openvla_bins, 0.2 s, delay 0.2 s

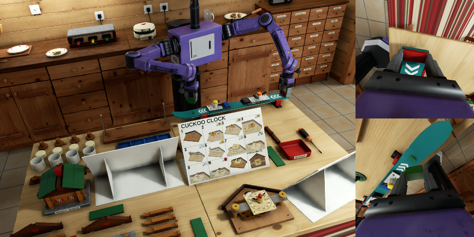R 83 -119 1781, 14 69 71, -93 -16 34, 43. L 697 -166 1942, 7 82 57, 24 54 -81, 57. Base. Camera 1078, -6 -82 -57

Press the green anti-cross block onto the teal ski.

128 128 128 128 128 128 89 128 128 128 128 128 128 196 128 128 128
